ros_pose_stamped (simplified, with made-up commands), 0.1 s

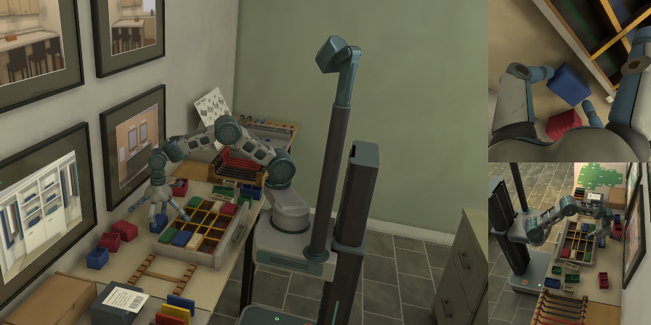R 586 52 835, 0 0 -100, -8 100 0, 80, tips 0 -50 157, 123 0 139, 0 49 157, -123 0 139. Base. Camera -83 1344 1749, 22 -88 -41, -96 -28 7
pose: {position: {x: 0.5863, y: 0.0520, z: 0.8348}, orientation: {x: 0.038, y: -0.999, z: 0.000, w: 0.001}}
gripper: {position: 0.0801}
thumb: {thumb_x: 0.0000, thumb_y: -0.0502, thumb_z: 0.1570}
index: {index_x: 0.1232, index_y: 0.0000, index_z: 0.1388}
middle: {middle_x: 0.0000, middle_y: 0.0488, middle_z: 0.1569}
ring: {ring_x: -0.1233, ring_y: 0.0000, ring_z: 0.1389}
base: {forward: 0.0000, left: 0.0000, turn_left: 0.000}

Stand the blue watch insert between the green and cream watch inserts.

pose: {position: {x: 0.5865, y: 0.0521, z: 0.8305}, orientation: {x: 0.038, y: -0.999, z: 0.000, w: 0.001}}
gripper: {position: 0.0872}
thumb: {thumb_x: 0.0000, thumb_y: -0.0534, thumb_z: 0.1571}
index: {index_x: 0.1245, index_y: 0.0000, index_z: 0.1375}
middle: {middle_x: 0.0000, middle_y: 0.0529, middle_z: 0.1569}
ring: {ring_x: -0.1245, ring_y: 0.0000, ring_z: 0.1376}
